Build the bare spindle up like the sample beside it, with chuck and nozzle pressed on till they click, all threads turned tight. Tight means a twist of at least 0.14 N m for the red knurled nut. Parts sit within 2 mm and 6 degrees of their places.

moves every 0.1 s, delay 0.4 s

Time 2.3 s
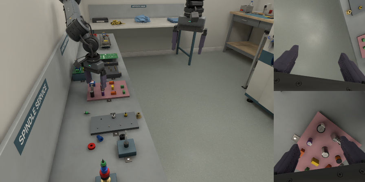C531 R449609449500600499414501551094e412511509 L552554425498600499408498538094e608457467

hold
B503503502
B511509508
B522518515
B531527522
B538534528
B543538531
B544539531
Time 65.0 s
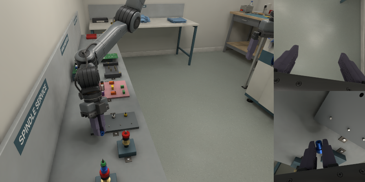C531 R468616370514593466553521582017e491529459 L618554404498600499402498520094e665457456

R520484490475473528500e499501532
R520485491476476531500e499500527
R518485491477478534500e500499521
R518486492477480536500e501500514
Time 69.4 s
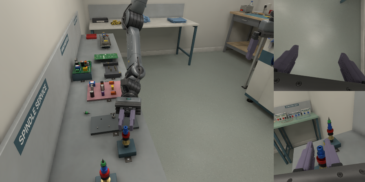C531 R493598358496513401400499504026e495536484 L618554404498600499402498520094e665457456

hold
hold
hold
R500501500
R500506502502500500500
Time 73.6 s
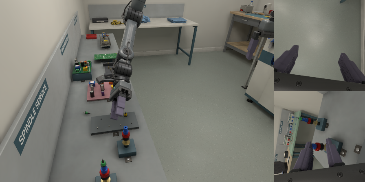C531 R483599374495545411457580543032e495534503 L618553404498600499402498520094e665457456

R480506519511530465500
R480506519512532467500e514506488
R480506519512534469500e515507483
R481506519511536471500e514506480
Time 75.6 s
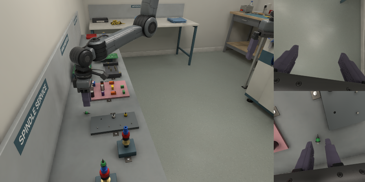C531 R446611411498600497508498400029e511539475 L618554404498600499402498520094e665457456

hold
R500501500500500500500
R500505500500502500500
R500511500500503501500
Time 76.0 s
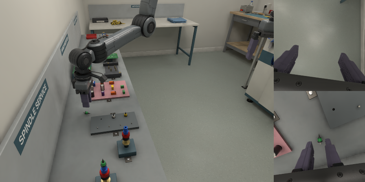C531 R446612411498600500500500400029e509539474 L618554404498600499402498520094e665457456

R500519500500503501500
R500524500500502500500
R500522499
R500517500
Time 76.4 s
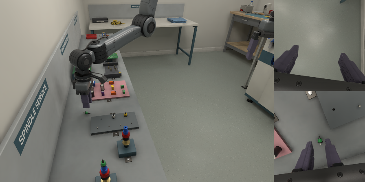C531 R446613411498600500499500400029e509539474 L618554404498600499402498520094e665457456

R500512500
R500507500
hold
R500501500
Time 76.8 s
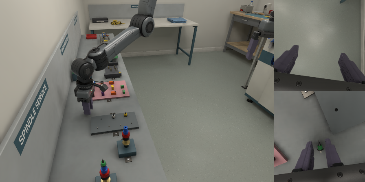C531 R446623411498600500496500400029e507538472 L618554404498600499402498520094e665457456

hold
hold
R499499500
R498499500500500500471
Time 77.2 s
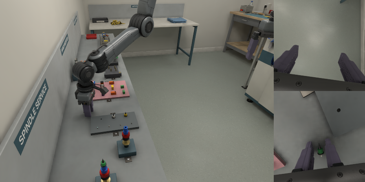C531 R446626411498600500496500400029e506538471 L618554404498600499402498520094e665457456

hold
hold
hold
hold
hold
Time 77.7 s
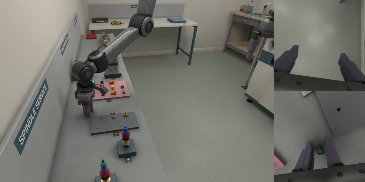C531 R446626411498600500496500400029e506538471 L618554404498600499402498520094e665457456

R501499500
R501491499
R502483497499497500500
R505481493493481502500
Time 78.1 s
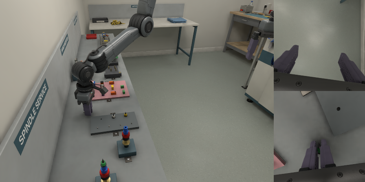C531 R446626411498600500496500400011e506538471 L618554404498600499402498520094e665457456

R508483489488464505500
R512485486486456508500
R513485482486455510500e509503519
R515486480486455513500
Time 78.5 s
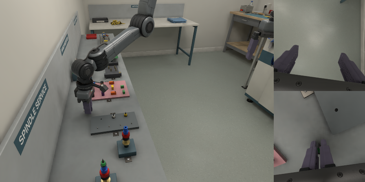C531 R446622410497600499498499400011e508538472 L618554404498600499402498520094e665457456

R516487480486456516500
R518488479487458519500
R519488477487458521500
R520488477488460524500
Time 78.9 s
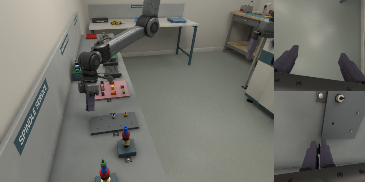C531 R451615404494597477557484419011e514540480 L618554404498600499402498520094e665457456

R519488477488462526500e486495526
R520488478488464528500e487494521
R520487477488466531500e485493518
R520488478489468533500e485493514
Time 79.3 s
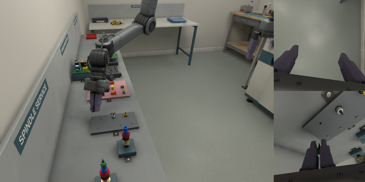C531 R459609395491588453597496475011e510540493 L618554404498600499402498520094e665457456

R519488478489469535500e485494509
R519487478489471538500
R519488479489474540500
R519488480490477541500
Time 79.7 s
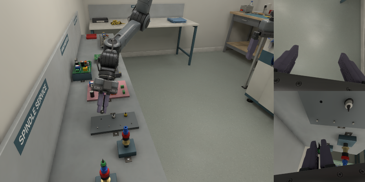C531 R468604385489572432588539526011e503537503 L618553404498600499402498520094e665457456

R519488481490479543500
R518489481490482544500
R517489482490484546500
R516489483490487547500e501504479
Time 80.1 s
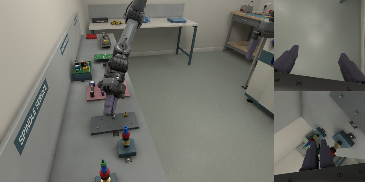C531 R477598375488552415536582545011e497535504 L618554404498600499402498520094e665457456

R515490484490490548500
R514492486490494550500
R511492489489497550500
R508494492490499545500
